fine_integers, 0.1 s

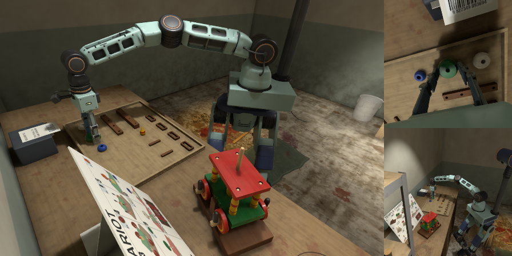R 321 -614 29, 1 0 -100, -64 -77 -1, 57. Base. Camera 935 -157 535, -82 -9 -56, -14 99 4
32107,-61440,2861,-29510,10719,-204,5677,0,0,0

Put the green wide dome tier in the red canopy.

32483,-60727,4761,-29511,10718,-204,4639,3,4,0
